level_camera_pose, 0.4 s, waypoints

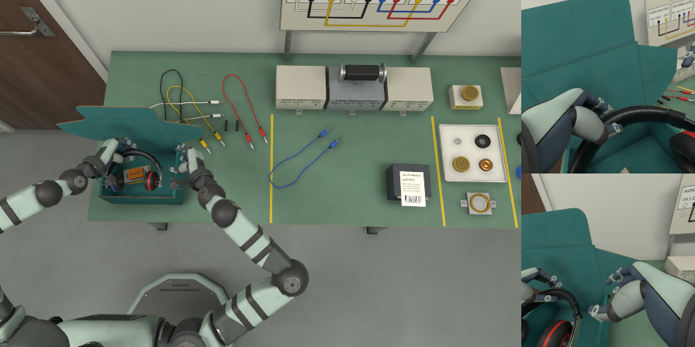R -247 1014 330, -79 58 20, 26 1 97, 29, tips 13 11 105, 13 68 105, 6 37 62, -9 34 56. L -385 1065 369, 58 80 17, 1 20 -98, 12, tips 13 -24 104, 17 -48 105, 4 -48 105, -10 -46 103. Base. Camera 1260, 0 96 27, 100 0 0
R438753332421558520526501597029t500500500i500500500m500500500r500500500 L404766342558580517501520402012t500500500i500500500m500500500r500500500 B500500500

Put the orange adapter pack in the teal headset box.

Ri500501500 L403784344546587514498516401000t505465483i499522488m501507497r500504498
